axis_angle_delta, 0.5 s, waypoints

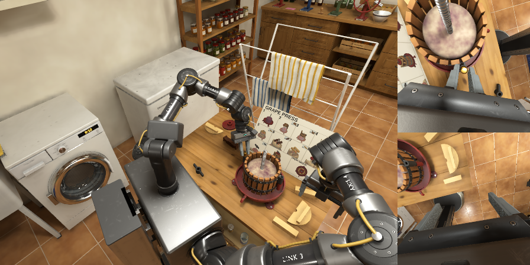R 469 -271 1101, 0 0 -100, 21 -98 0, 110. L 504 133 971, -10 -35 -93, -96 28 0, 21. Base. Camera -53 -415 1825, 36 64 -68, 84 -53 -6

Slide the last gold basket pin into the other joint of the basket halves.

right position: 0.0 0.0 0.0
left position: 0.1 0.1 1.1; rotation: 0.15 0.73 0.67 0.4; gripper: 3.4
base: 0.0 0.0 0.0
